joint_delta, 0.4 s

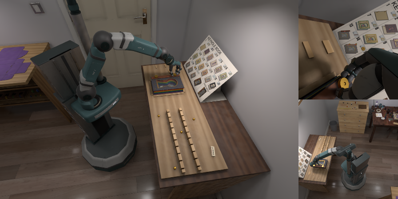R joints -60 25 95 22 -13, 365 539 86, 14 -5 -99, 33 94 0, 23, tips 15 26 125, 24 64 126, 6 63 126. Torso joints 486. Base. Camera 755 -225 811, -41 48 -77, 78 63 -2

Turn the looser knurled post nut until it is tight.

R500502502495500481t500505500i500491500m500496499 B500500500
